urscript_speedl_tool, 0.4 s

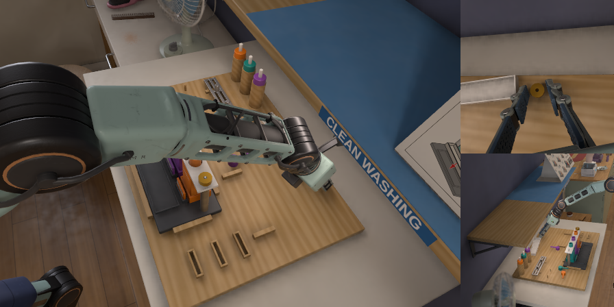R 252 626 444, 44 82 36, 63 0 -77, 36. Base. Camera 671, 6 78 62, 100 -8 0

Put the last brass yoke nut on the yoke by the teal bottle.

speedl(in_tool([0.001, 0.000, 0.003, 0.00, 0.02, 0.00]), a=5)
rq_move(224)
set_base([0.000, 0.000, 0.000])
